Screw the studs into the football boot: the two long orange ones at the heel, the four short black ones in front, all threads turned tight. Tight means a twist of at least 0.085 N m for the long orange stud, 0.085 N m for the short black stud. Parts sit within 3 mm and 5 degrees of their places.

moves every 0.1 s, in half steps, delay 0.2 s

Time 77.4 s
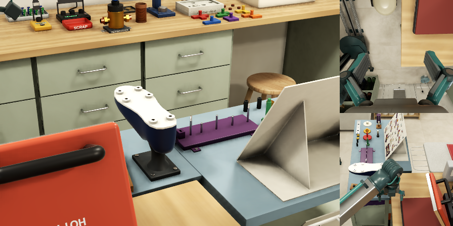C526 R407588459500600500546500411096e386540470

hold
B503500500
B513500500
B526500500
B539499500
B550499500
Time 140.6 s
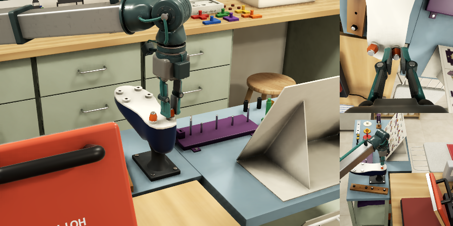C526 R497627514500600501587500550015e474574522

R500498500500654500500
R500498500500656500500
R500498500500656502500
R500500500500656502500
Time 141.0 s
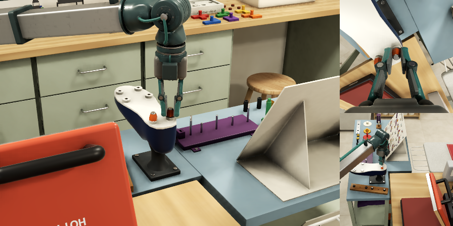C526 R497627514500600501596500473015e474574522

R500498500500656502500
R500498500500656500500
R500498500500656500500
R500500500500656500500
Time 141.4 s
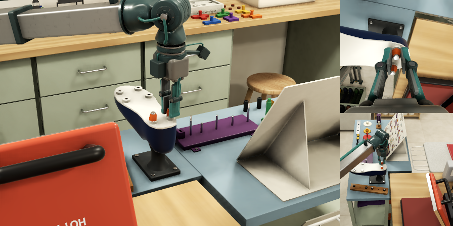C526 R497627514500600500545500411015e474574522

R500498500500656500500
R500498500500656500500
R500498500500656500500
R500500500500656500500
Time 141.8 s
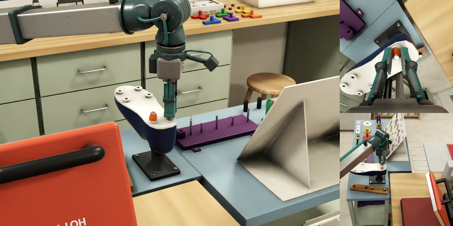C526 R497627514500600500464500407015e474574522

R500498500500656500500
R500498500500656500500
R500498500502656500500
R500500500502650500500
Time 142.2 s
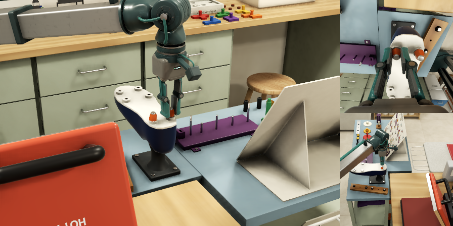C526 R497627514500600500407500464015e474574522

R500498500500626500500
R500498500500596500500
R500498500500570500500
R500498500500558500500
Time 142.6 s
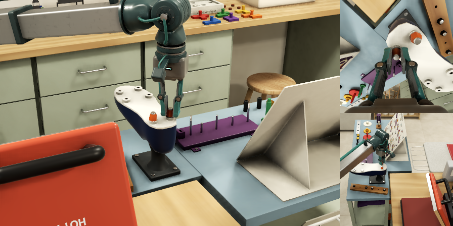C526 R497627514500600500408500538015e474574522

R500498500500554500500
R500498500500558500500
R500498500500582500500
R500498500500612500500
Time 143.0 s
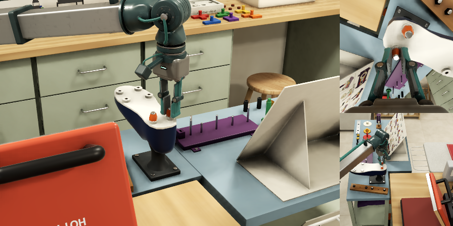C526 R497627514500600500425500566015e474574522

R500498500500636500500
R500498500500642500500
R500498500500608500500
hold
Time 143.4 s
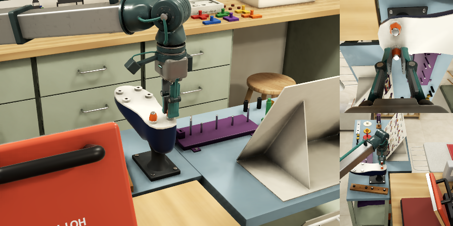C526 R497627514500600500473500596015e474574522

hold
hold
hold
hold
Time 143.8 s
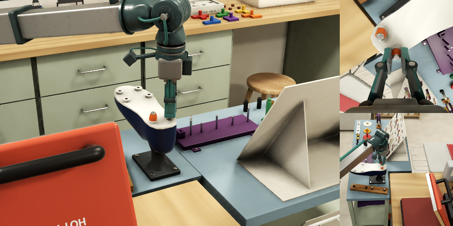C526 R497627514500600500510500600015e474574522

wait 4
R500496500
hold
hold
R500496500500500500510
hold
hold
hold
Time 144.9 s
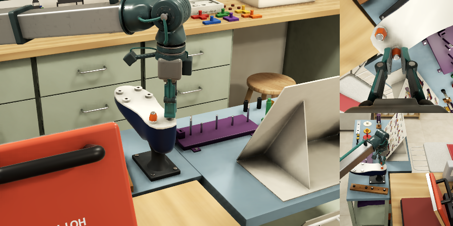C526 R497627514500600500510500599018e474574522

R500502500500486500500
R500502500500460500500
R500500500500424500500
R500500500500390500500
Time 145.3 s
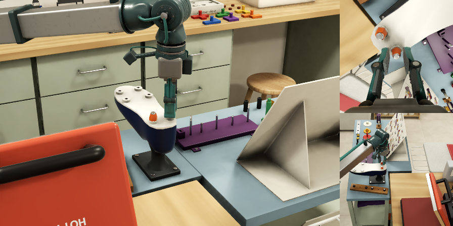C526 R497626514500600500507500600026e474574522

R500500500500366500500
R500500500500352500500
R500500500500348500500
R500500500500346500500
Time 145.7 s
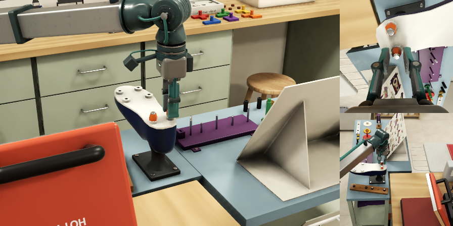C526 R497626514500600500453500588026e474574522

R500500500500344500500
R500500500500344500500
R500500500500344500500
R500500500500344500500
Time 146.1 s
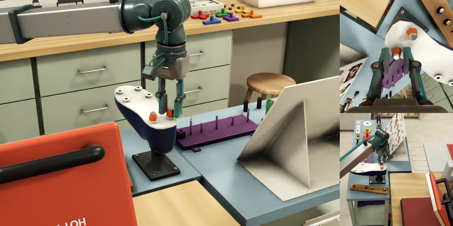C526 R497626514500600500403500525026e474574522

R500500500500344500500
R500500500500344500500
R500500500500344500500
R500500500500344500500
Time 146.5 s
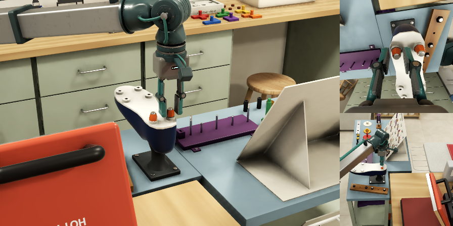C526 R497626514500600500416500445026e474574522

R500500500500344500500
R500500500500344500500
R500500500500344500500
R500500500500344500500
